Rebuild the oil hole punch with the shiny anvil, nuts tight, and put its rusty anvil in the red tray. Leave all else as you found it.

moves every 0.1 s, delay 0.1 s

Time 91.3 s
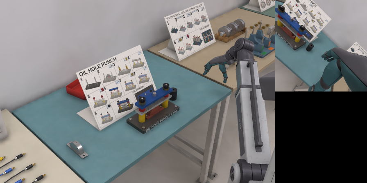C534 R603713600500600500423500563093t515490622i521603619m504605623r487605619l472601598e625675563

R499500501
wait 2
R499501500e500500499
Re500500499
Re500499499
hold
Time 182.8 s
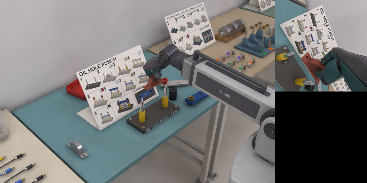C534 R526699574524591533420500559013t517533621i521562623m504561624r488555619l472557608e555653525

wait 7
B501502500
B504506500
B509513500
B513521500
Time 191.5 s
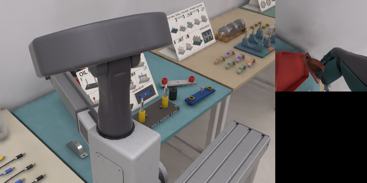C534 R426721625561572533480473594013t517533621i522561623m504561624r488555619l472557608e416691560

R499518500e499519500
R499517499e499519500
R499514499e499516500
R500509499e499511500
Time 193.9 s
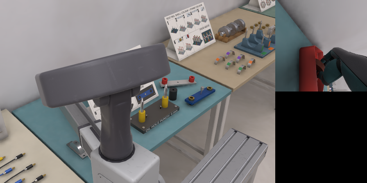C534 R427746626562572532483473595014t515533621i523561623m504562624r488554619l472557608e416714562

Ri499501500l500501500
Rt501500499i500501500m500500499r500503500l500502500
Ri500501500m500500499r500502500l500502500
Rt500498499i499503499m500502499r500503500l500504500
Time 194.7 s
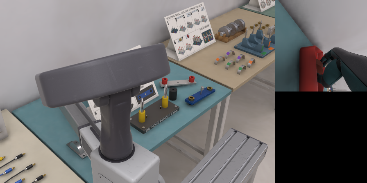C534 R427746626563571532483473595037t515523622i521577622m504574623r488569619l472571608e415714562

Rt500494500i500506500m500506499l501510499
Rt500496500i500500501m500501501
Ri500498500r499502500
Ri500497500
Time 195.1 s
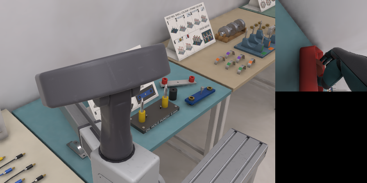C534 R427746626563571532483473595047t515518622i521582623m504579623r488578619l472580607e415714562

Ri500497500
hold
hold
Rt501499500
hold
hold
R499501500t501498501
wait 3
R500499500500500500500
R500495500t502499500e501495500
R500489500e500489500
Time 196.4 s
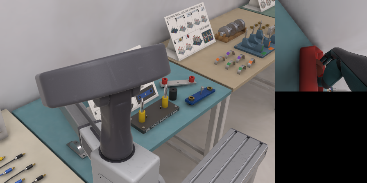C534 R427746626562571532483473595047t515517623i521578623m504578623r487579619l472580607e415714562

R500482500t500500499e500482500
R500477500t499501499e500477500
R500472500e500473500
R500472500e500473500
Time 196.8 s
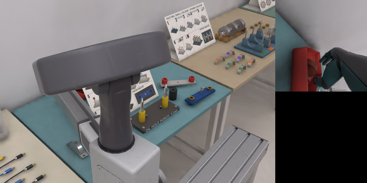C534 R427737626563571532483473595047t515517622i521578623m504578623r487579619l472580607e415704562

R499474500e500474500
R499476500e500476500
R500476500e500476500
R500476500e501476501
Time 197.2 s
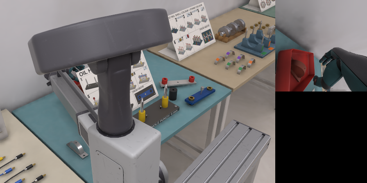C534 R427726626562571532483473595047t515517622i521578623m504578623r487579619l472580607e415693562

R500477500e501477500
R500477500e500477500
R500478500e500478500
R500478500e500478500
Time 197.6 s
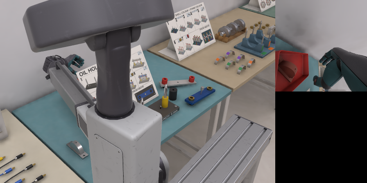C534 R427718626563571532483473595047t515517622i521578623m504578623r487579619l472580607e415686562

R500477501e500477500
R500476501e500476500
R500478500e500478500
R499482500e500481499
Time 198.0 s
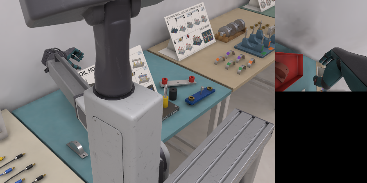C534 R427708626563571532483473595047t515517622i521578623m504578623r487579619l472580607e415676562

R499486500e500486500
Re500492500
R500498500
hold
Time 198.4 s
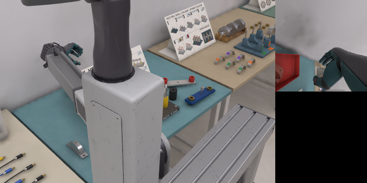C534 R427702626563571532483473595047t515517622i521578623m504578623r487579619l472580607e415670562

hold
hold
R499499498500499500500t500499500m500501500r500501500l500501500
R496499489499495501500t500496500i500504500m500504500r500504500l500504499
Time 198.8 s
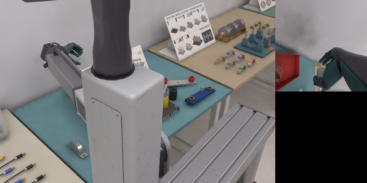C534 R427702626563571532483473595047t515517622i521578623m504578623r487579619l472580607e415670562

R492499478498490503500t500492500i500508500m500507500r500508500l500507498
R488500465497484505500m500506500
R485500455496480506500
R483500450495478506500
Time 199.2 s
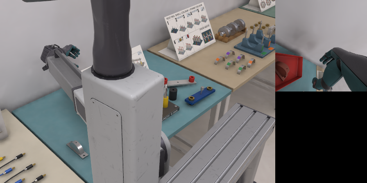C534 R423702618555574538471475592060t515510622i521585623m504585623r487585619l472586605e419669552

R482501448495477506500
R481501448494476506500
R482501449493476505500
R483501448492475504500
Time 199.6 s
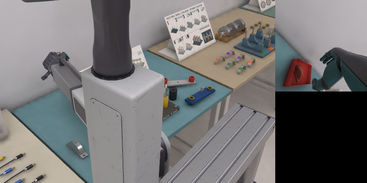C534 R414703594532582548441478578062t515509622i521586623m504586623r487587619l472587605e431665527

R485502448492474504500
R489504448491472504500
R494506448490471503500
R500508447488469502500
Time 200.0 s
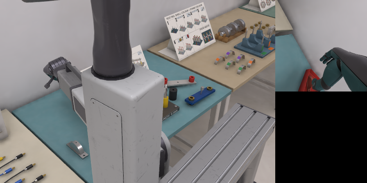C534 R409705575514587548419482556062t515509622i521586623m504586623r487587619l472587605e439664516

R506510449488467501500
R512512451488466500500
R517513453488466499500
R522515454488465497500
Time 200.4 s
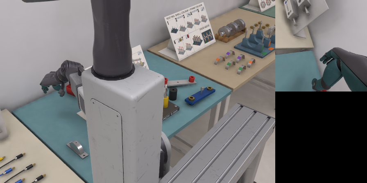C534 R411710550492594534401488512062t515509622i521586623m504586623r487587619l472587605e455664511

R526517457488465496500
R530518460489466494500
R532518462490466493500
R532518462491466491500
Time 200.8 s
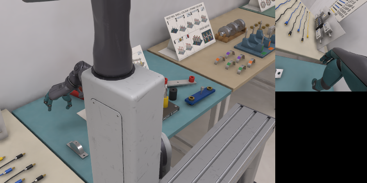C534 R420716533487598517405492471062t515509622i521586623m504586623r487587619l472587605e462667513

R532519462492467490500
R529522464494469490500
R525525469495474491500
R517527479496482494500
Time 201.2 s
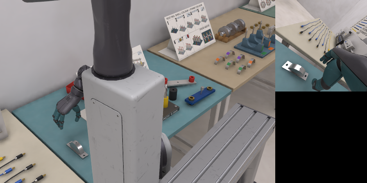C534 R434724517494600504427498431062t515509622i521586623m504586623r487587619l472587605e463672514

R509525490497491496500
R503516497498496498500
hold
hold
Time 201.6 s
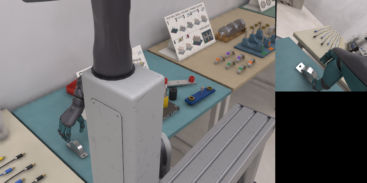C534 R439733511499600500440499420062t515509622i521586623m504586623r487587619l472587605e462679513

hold
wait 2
R499501502
hold
hold
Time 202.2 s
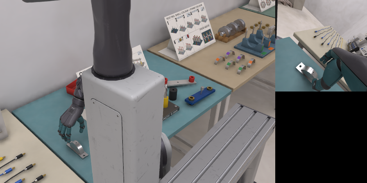C534 R439734511500600499440499420062t515509622i521586623m504586623r487587619l472587605e462679513

hold
R501510500t500502500i500496500m500496500r500495500l500497501
R501521499t500504500i500495500m500495500r500494500l500496501
R501529499i500495500m500495500r500494500l500496501
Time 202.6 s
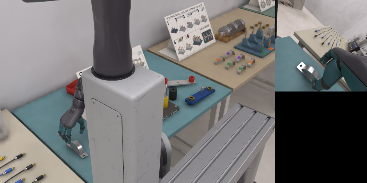C534 R439736511500600499440499420059t515510622i521584623m504584623r487584619l472586605e462681513

R501531500t500503500i500495500m500494500r500495500l500497501
R501528500t500503500i500495500m500494499r500495500
R500522500t500503500i500495500m500494500r500495500l500498501
R500512500t500503500i500495500m500495500r500495500l500496501
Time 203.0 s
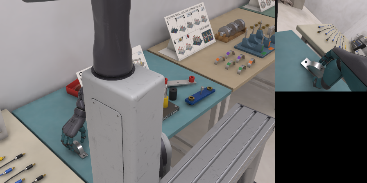C534 R439748511500600499440499420048t515514622i521578623m504576623r487577619l472582606e462691513

R499504501501499500500t500503500i500495500m500495500r500496500l500495501
Rt500504500i500495500m500495500r500496500l500495501
Rt500504500i500495500m500495500r500496500l500495501
Rt500504500i500495500m500495500r500496500l500494500
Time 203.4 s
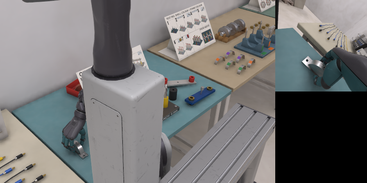C534 R439750511500600500441500419036t515519622i521570623m504569623r487571619l472575608e462693513

Rt500504500i500495500m500495500r500496500l500495500
Rt499505500i501495500m500495500r500496500l500495500
Rt499505500i501494500m500495500r500496500l500494500
Rt500505500i500494499m500495500r500496500l500494500
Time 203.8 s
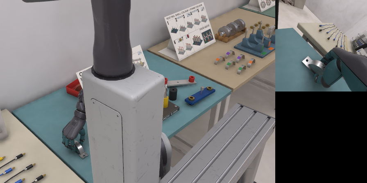C534 R439750511500600500441500419024t515524622i521564623m504563623r487566619l472568608e462693513

Rt500505500i500495499m500495500r500496500l500494500
Rt500505500i499500500m500494500r500496500l500496500
Rt500505500i500501500m500500499r500496500l500496500
Rt501511497i500495499m500496498r500494500l500495500
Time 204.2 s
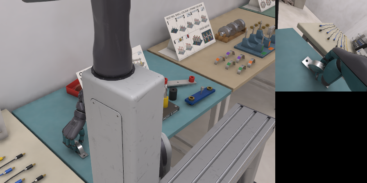C534 R439750511500600500441500419018t515528622i521563623m504559624r487561619l472562608e462693513

R500500501t504531486i499483495m501489495
Rt507546470i499472489m501482492
Rt508549464i499469486m501481490r501492497
Rt509549464i499467485m502478489r502491496l500499500
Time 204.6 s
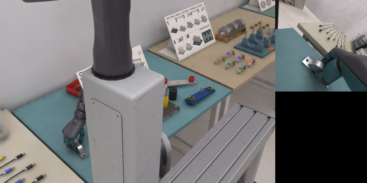C534 R439750511500600500441500419013t515532621i520561622m503559623r487557619l472558608e462693513

Rl500497499
Rt507549464l500501500
Rr500493498
hold
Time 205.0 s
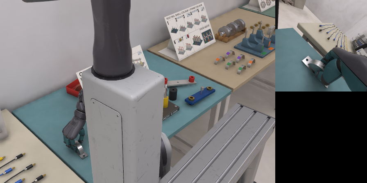C534 R439750511500600500441500419013t517532621i522561623m505559624r488556619l472558608e462693513

hold
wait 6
R499492501
R497484502500503500500
R489477507500512500500
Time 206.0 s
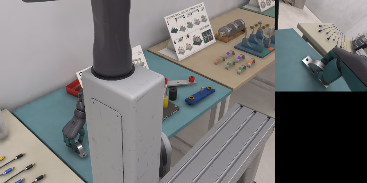C534 R439747511500600500440500420013t518532622i522561623m505558624r487556619l472558608e462691513

R480473513499522500500
R473470518499529500500
R471470520500533500500
R470468520500535500500
